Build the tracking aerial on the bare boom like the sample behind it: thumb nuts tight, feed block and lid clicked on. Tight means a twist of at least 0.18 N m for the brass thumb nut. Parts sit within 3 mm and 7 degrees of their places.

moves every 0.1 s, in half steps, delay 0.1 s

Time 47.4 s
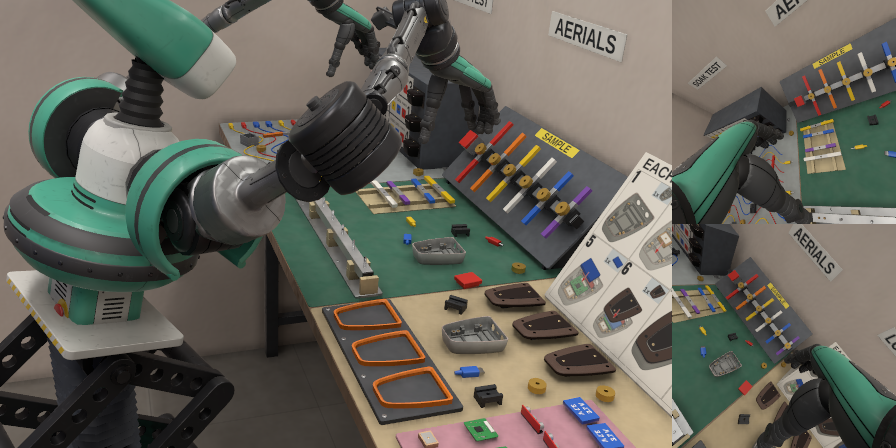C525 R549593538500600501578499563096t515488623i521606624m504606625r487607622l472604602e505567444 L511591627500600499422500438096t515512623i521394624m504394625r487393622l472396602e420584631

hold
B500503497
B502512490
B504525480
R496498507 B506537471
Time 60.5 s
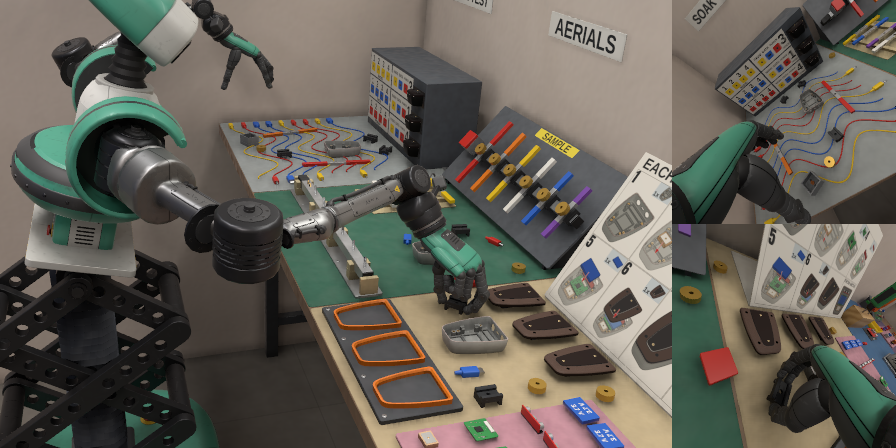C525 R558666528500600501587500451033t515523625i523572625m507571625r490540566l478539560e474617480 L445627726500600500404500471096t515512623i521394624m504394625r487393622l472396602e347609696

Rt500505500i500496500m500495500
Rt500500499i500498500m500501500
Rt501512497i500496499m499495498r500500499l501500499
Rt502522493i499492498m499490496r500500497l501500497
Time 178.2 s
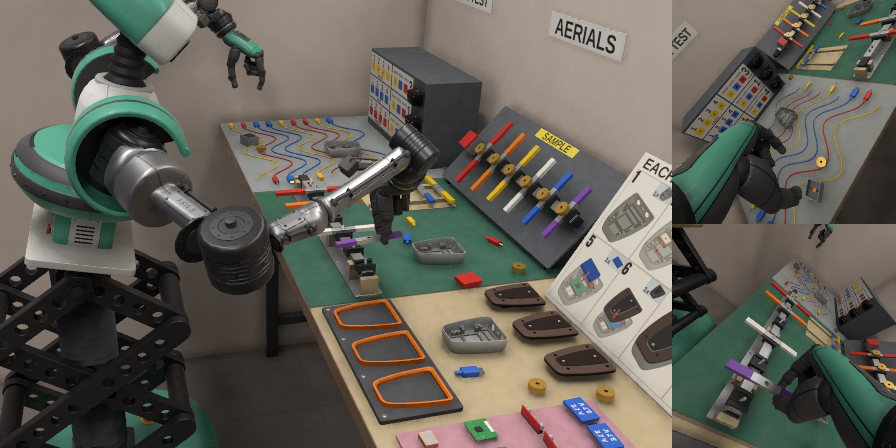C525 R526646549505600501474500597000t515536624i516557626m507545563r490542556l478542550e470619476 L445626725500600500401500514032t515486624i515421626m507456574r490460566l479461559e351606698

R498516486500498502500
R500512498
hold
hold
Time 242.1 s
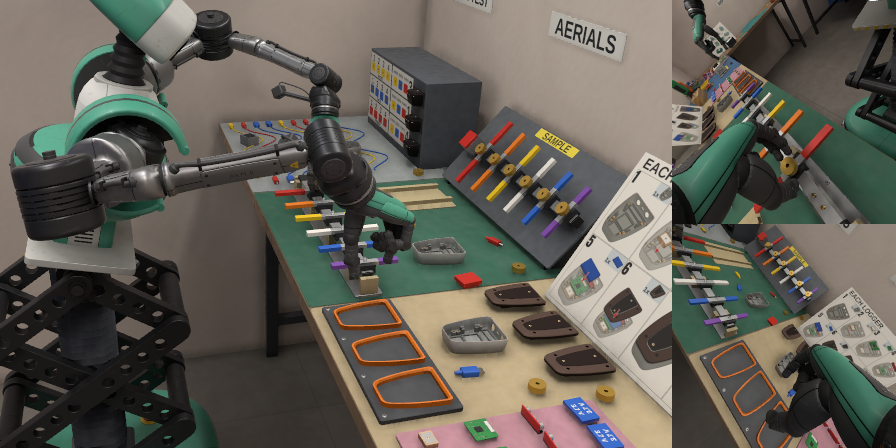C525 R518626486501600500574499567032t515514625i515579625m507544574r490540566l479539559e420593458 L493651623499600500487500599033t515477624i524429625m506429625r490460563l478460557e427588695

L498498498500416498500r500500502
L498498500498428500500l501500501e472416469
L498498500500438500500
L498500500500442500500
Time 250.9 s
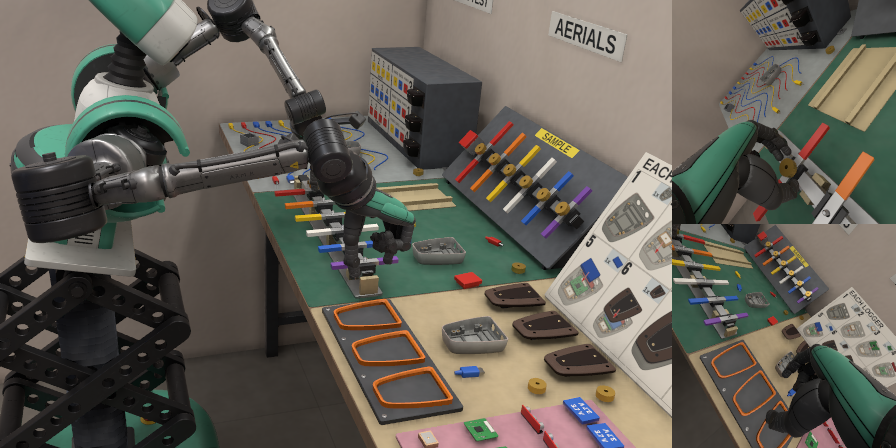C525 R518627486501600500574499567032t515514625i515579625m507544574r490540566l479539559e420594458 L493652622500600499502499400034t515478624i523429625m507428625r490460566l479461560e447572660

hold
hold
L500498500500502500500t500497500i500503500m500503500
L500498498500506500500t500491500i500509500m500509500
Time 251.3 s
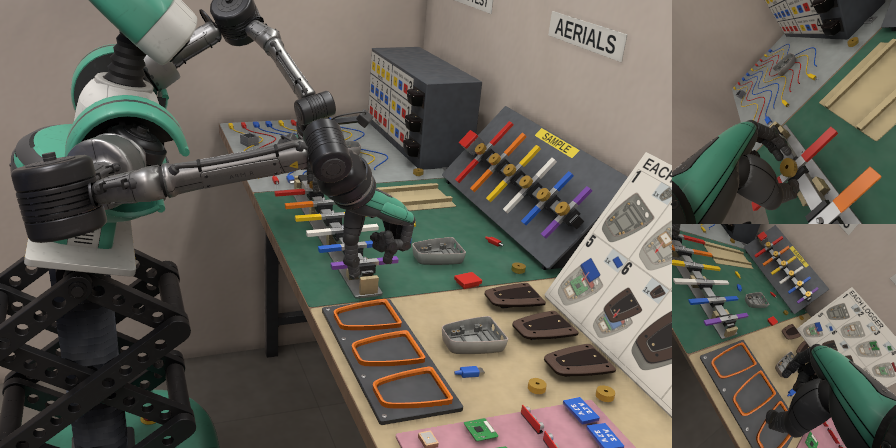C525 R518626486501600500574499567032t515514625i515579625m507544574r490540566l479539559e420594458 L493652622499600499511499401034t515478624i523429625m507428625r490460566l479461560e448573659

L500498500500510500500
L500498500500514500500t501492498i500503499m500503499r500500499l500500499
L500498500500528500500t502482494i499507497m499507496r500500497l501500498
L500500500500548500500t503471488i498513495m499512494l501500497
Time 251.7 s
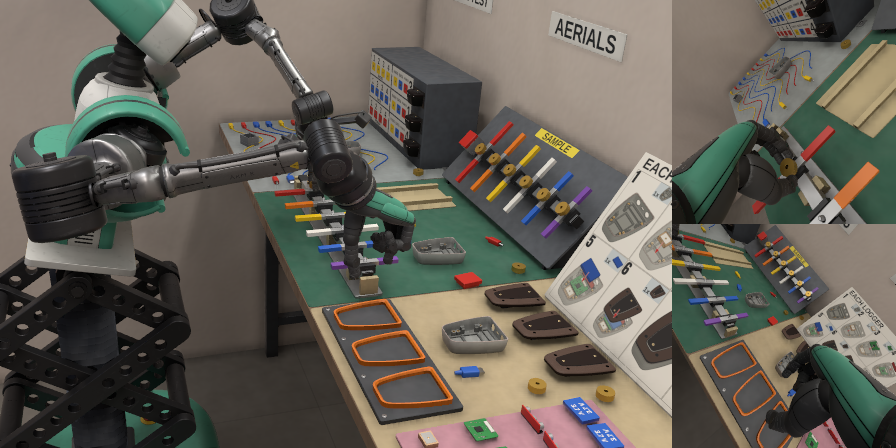C525 R518626486501600500574499567032t515514625i515579625m507544574r490540566l479539559e420594458 L493652622499600499505499400020t515471624i524436625m507435625r490460566l479461560e448572659

L500498502500578500500t502471488i498515495m499513494r500500497e470482540
L498498502498604500500i498516495m500513495r500500497l501500497
L498498502498616500500r500500497e444490576
L498498502500618500500r500500497l500500498
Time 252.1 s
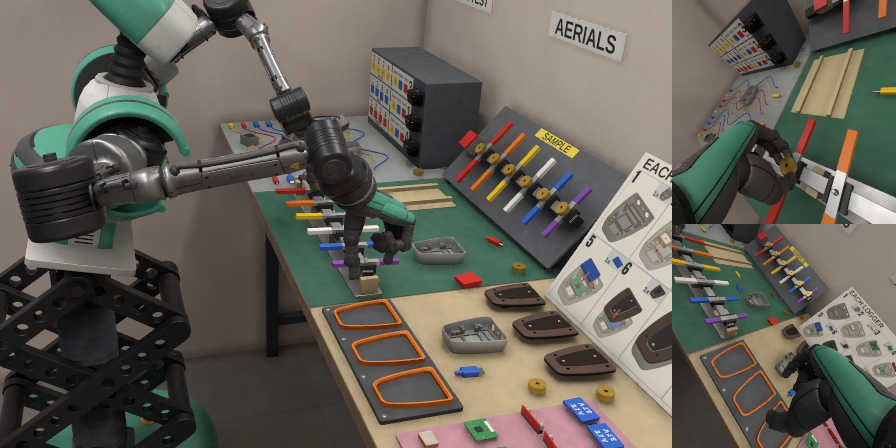C525 R518627486501600500574499567032t515514625i515579625m507544574r490540566l479539559e420594458 L493652622499600499452499412016t516467623i524435625m506437624r490460562l479461556e442570668

L500498502500618500500r500500497l500500498e429516590
L500498502500616500500
L498498500498610498500t502472488r499499498l500499498e429536578
L498500500498602500500
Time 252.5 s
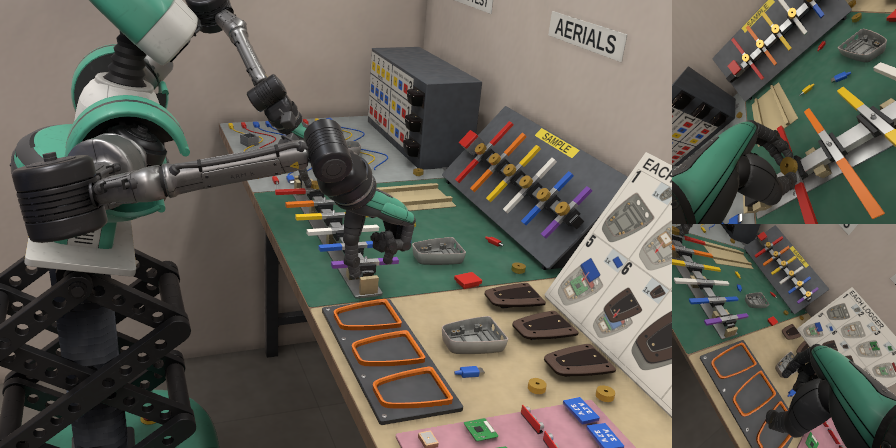C525 R518626486501600500574499567032t515514625i515579625m507544574r490540566l479539559e420594458 L493652623498600500402498479016t516468623i524436625m507437624r491460559l479461553e427573686

L500498500500592500500
L500498498500584500500t501479492i498512496m499509496r500499498l500499499
L500498498498580498500m499508497e487552528
L500498498498580500500t500481493i498511496m499507497r500499499l500499499e502576529
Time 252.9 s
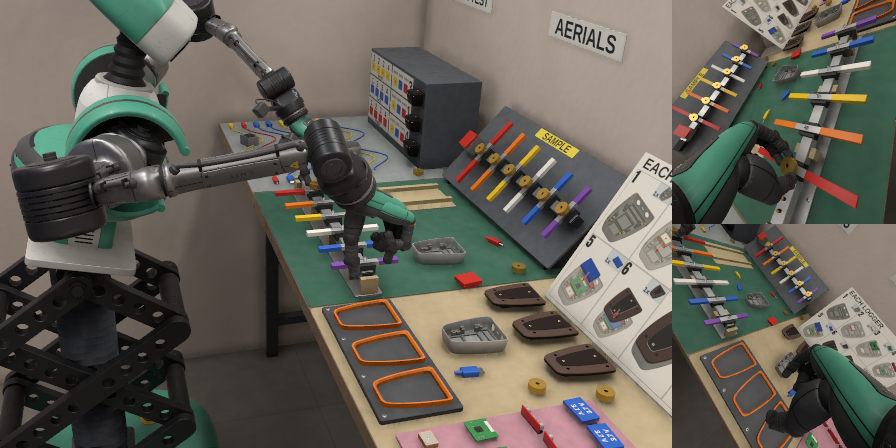C525 R518626486501600500574499567032t515514625i515579625m507544574r490540566l479539559e420594458 L493652623499600500411499545016t516468623i524436625m506438624r490459557l479460552e418580696

L500498498500582500500t501477492i498513496m500508497r500498499l500499499e517596521
L500500498500586500500t500478492e529594509
L500500500500594500500t499479492i499512496m500506497e544578491
L498500498500608500500t498476490i499514495m500507497
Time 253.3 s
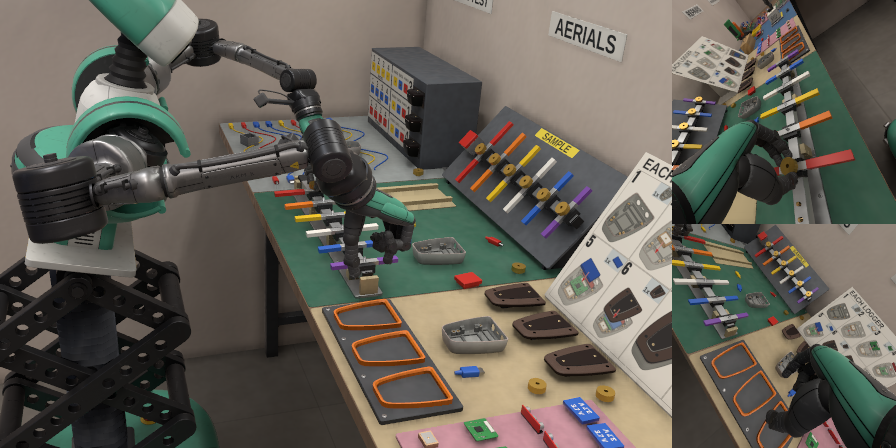C525 R518627486501600500574499567032t515514625i515579625m507544574r490540566l479539559e420594458 L493652623500600500451500587016t517468624i523435625m506439624r490457555l478458551e421598701

L498500498498598500500t499473488i498517494m500509496
L498498498498570500500t498472488i498518494e548510467
L498498498500548500500
L498498498502542500500t495473488
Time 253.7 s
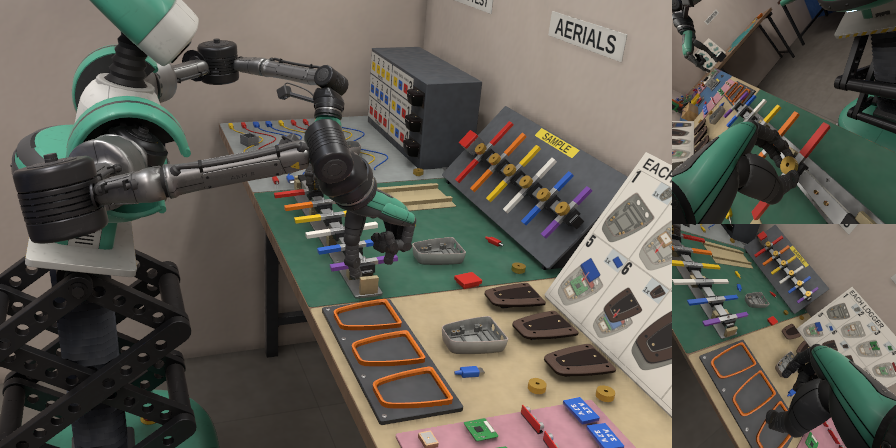C525 R518627486501600500574499567032t515514625i515579625m507544574r490540566l479539559e420594458 L493652623500600499514501599014t520467623i524434625m505440624r490457555l478458551e432606695

L496498499500484500500
Lt494474488
hold
hold
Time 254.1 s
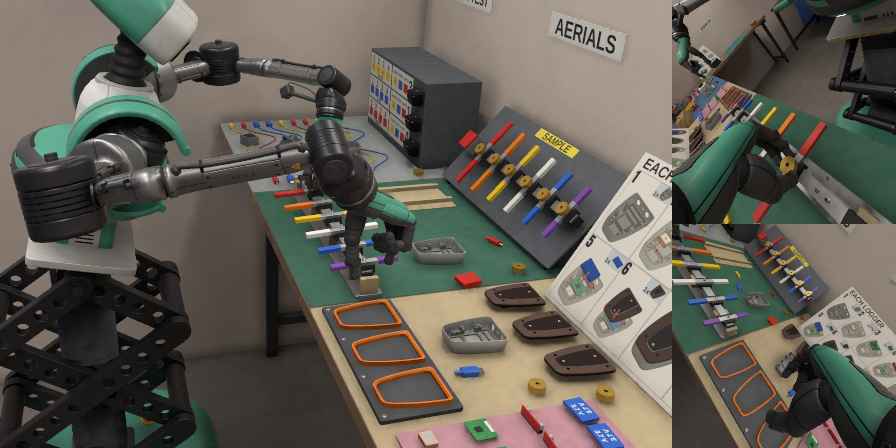C525 R518627486501600500574499567032t515514625i515579625m507544574r490540566l479539559e420594458 L493652623499600498514502599014t517466623i525435625m505439624r490457555l478458551e432606695

hold
L498498498502510498500
L498498498502518498500t496473488i497518493m500510495
L498496498502526498500
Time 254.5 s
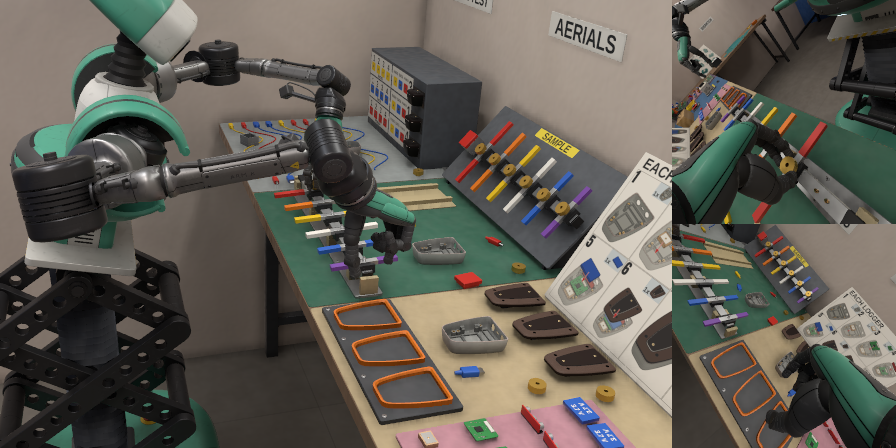C525 R518627486501600500574499567032t515514625i515579625m507544574r490540566l479539559e420594458 L493652623500600499516501599014t517467623i525435625m505439624r490457555l478458551e433606694

L498496498502532500500
L498496498502536500500e526494478
L496496497500534498500
L498498500500500500500
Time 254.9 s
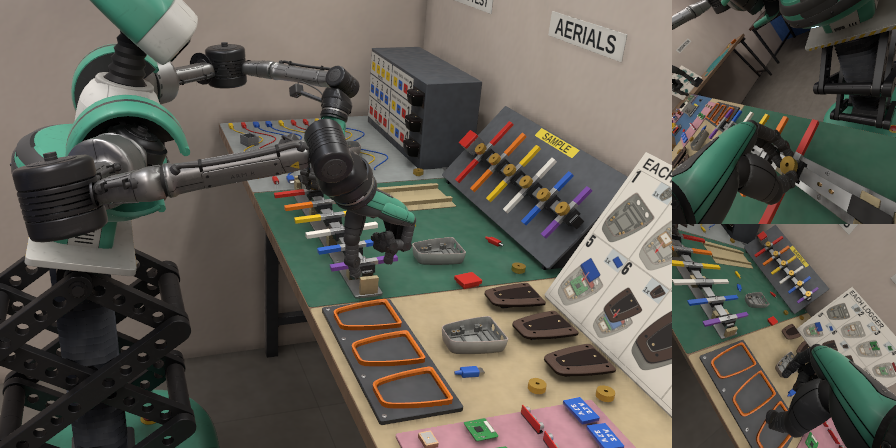C525 R518627486501600500574499567032t515514625i515579625m507544574r490540566l479539559e420594458 L493652623500600499536501593014t518466623i525435625m505439624r490457555l478458551e437607691

Lt494473488m501509496
hold
hold
hold
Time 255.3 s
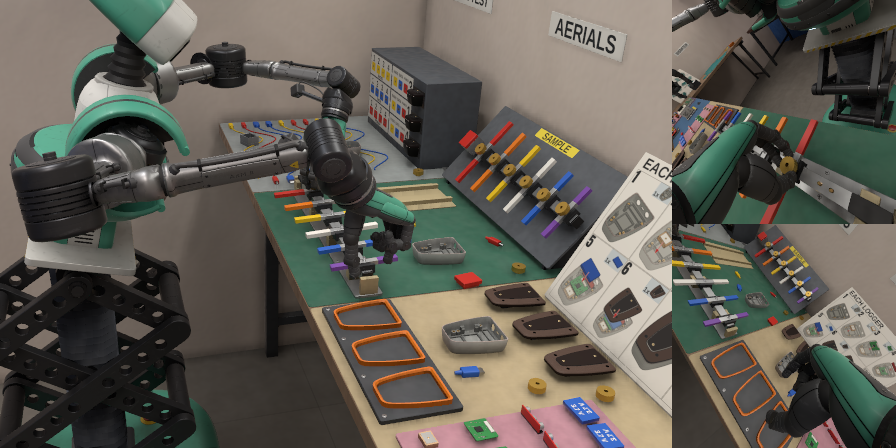C525 R518626486501600500574499567032t515514625i515579625m507544574r490540566l479539559e420594458 L493652623499600499536501593014t517466623i525435625m505439624r490457555l478458551e437607691

hold
Rt500499500i500502501m499500501
Rt500493501i502509502m499501514
Rt500484501i505518501m498517537
Rt500478499i507519499m499541546
Rt500481497i507516497m501553533 Lt494473488i496518493
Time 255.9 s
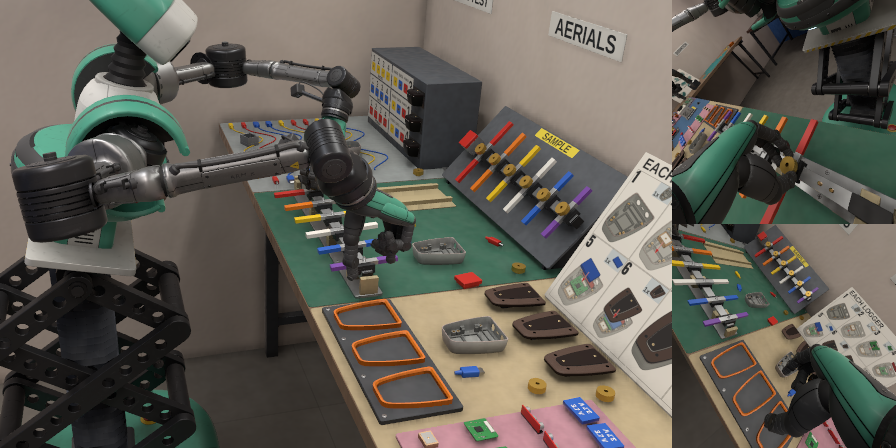C525 R518627486501600500574499567046t515506626i517590627m505545592r490540566l479539559e420594458 L493652623500600499536501593014t517466623i525435625m505439624r490457555l478458551e437607691

Rm502543513
Rm501526502
hold
Rm500505500
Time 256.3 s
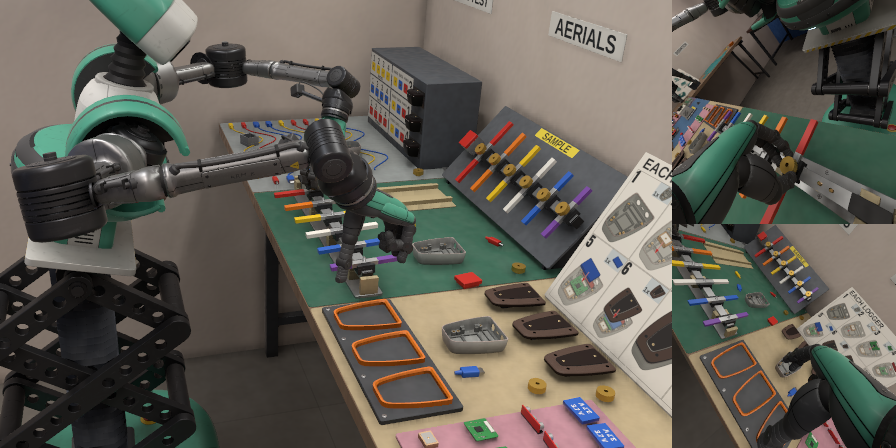C525 R518627486501600500574499567096t515488623i524605624m506602626r490540566l479539559e420594458 L493652623500600499536501593014t516467623i524435625m505439624r490457555l478458551e437607691

hold
hold
R512500514t500509502i500492502m500497500 Lt495481492i497514495m501507497
R528500529500502500500t500515502i500487502m500491500 L498496500t498494498i499504499m500502499
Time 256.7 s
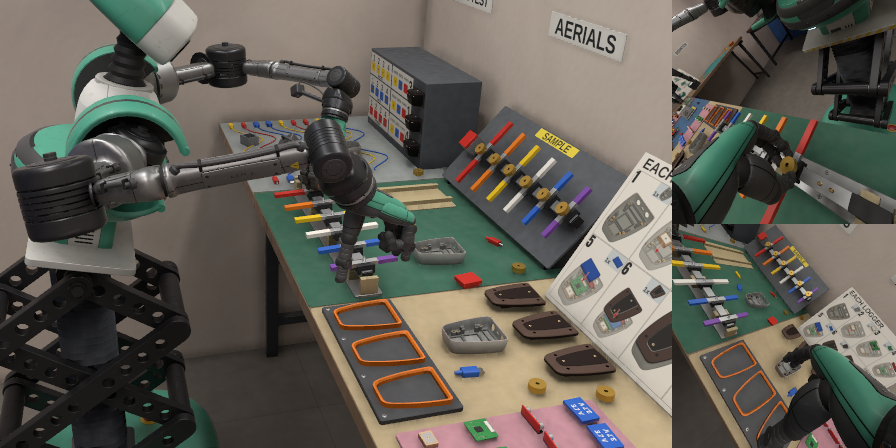C525 R518626486501600500574499567096t515488623i524605624m506606626r490540566l479539559e420594458 L493652623500600499536501593014t516467623i524435625m505439624r490457555l478458551e437607691

R547502548502510502500t500516501i500485501m500489500 Lt500501500i500499500m500499500
R561502560504516503500t500512500i500490500m500489500 Lt500501500i500499500m500499500
R570504570504522503500t500511500i500491500m500489500 Lt499501500i500498500m500498500
R571506574504524503500i500490500m500488500 L500496500t499501500i500498500m500498500
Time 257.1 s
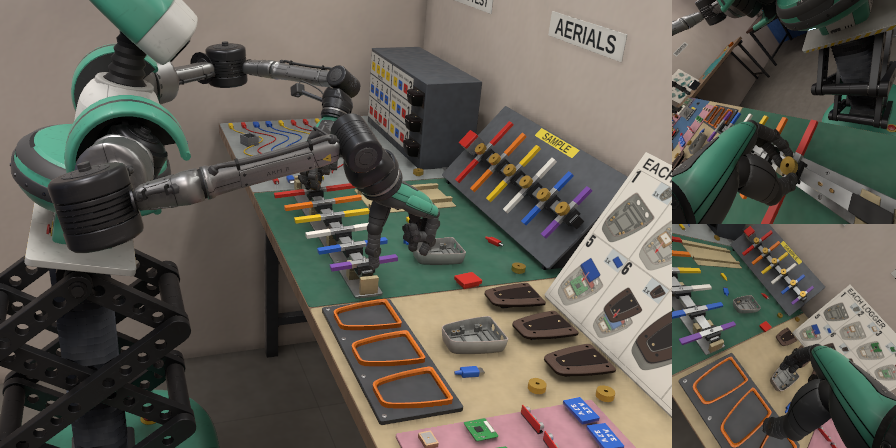C525 R529627497499600502579499561070t515506624i524589626m506593626r490540566l479539559e431596458 L493651623500600499536501593019t516469623i525433625m504437624r490457555l478458551e437607691

R573508576504526503500t500507500m500488500 L497480504t499507500i500494500m500493500r500501502l500501501
R575508574506526501500i500497500m500495500 L494460511500498500500t499515500i500489500m501485500r500502504l500501504
R575510574506526501500t500499500 L485446532500484500500t500516500i499489500m502484500r500502507l501502506
R573512576504524501500t500504499i500496499m500498499r500500499 L473442557500468500500t500510501i499494500m502491501r500500505l500500504
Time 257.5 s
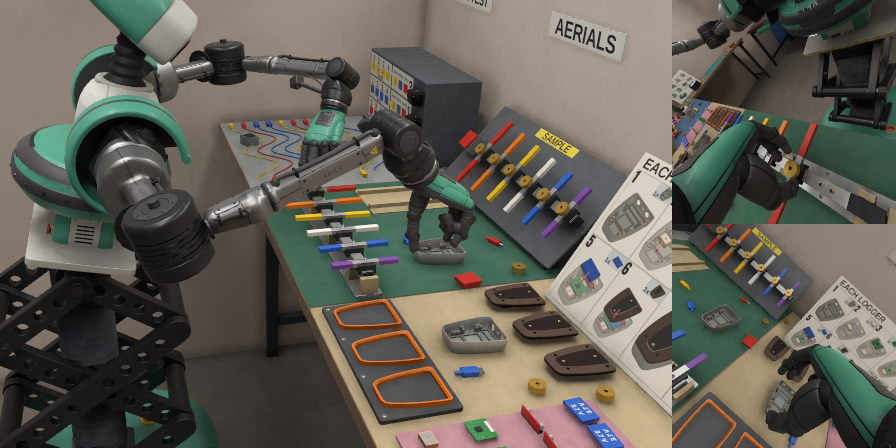C525 R545629513497600507589500545052t515514624i524580626m506582626r490540566l479539559e451608463 L492646625500600500535501594039t515479624i524424625m505426624r490459558l478459553e436605691

R573514576504524501500t500501500i500499500m500497500r500500501e584538560 L461448579500456500500r500500503l500500503e410480557
R573516576504526501500t500505500i500497500m500497500r500500499 L456456590500452500500r500500502l500500502e398486555
R571516574504526499500t500499500i500501500m500499500r500500501 L455466594500450500500r500500502e391494548
R571522574506524499500 L455472594500448500500t500499500r500500502l501500501e387502539
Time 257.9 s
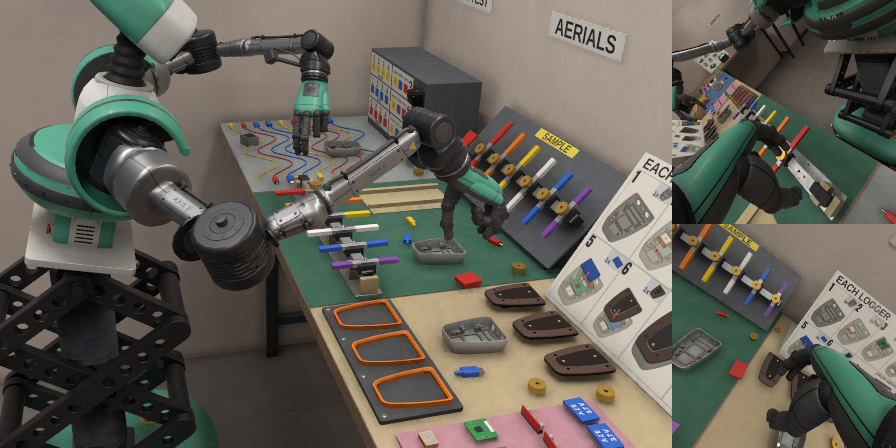C525 R560633529496599511596500528047t515516624i524578626m506579625r490540566l479539559e470617476 L484636642500600500503500600051t515486625i524421625m507420625r490459563l478460557e419602702

R572526572506524499500 L455476594500448500500r500500502l501500501e386504529
R572528572504526499500 L455480596500448500500
R572532570504526499500 L454484598500450502500r500501501
R568538569506526499500 L452486598500450502500l500501501
